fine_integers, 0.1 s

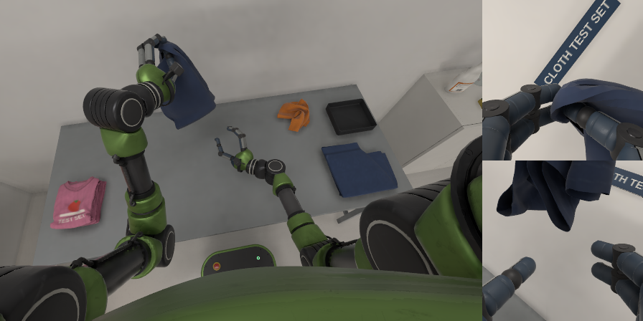R 563 -34 298, 84 45 29, 22 -78 58, 53, tips 0 -35 146, 12 35 147, -12 35 147. L 609 86 659, 98 -17 7, -4 -54 -84, 0, tips 0 6 142, 12 -9 145, -12 -9 144. Base. Camera 95 -11 1027, 43 -8 -90, -18 -98 0
56264,-3381,29779,15103,9762,24142,5271,0,-3470,14582,1152,3515,14663,-1151,3508,14668,60857,8575,65902,-15101,10131,-17787,0,0,629,14177,1151,-897,14458,-1151,-908,14449,0,0,0

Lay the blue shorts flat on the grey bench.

57924,-1687,30358,13986,9356,23714,4974,0,-3370,14582,1151,3408,14659,-1151,3373,14642,60847,8555,65951,-15114,10140,-17781,0,0,-1175,13089,1151,681,13702,-1151,765,13649,1,-1,2
